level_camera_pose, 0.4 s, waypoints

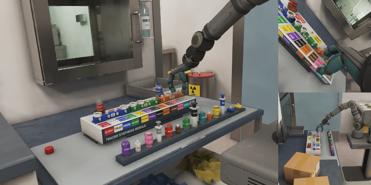R 139 238 943, 0 100 0, -68 0 73, 35, tips 12 16 105, 20 63 105, 6 63 106. Base. Camera 1145, -2 25 97, 100 7 0
R535560486500600500432500573035t500500500i500500500m500500500 B500500500

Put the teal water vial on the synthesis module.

R535560485500600500432500573035 B450560500
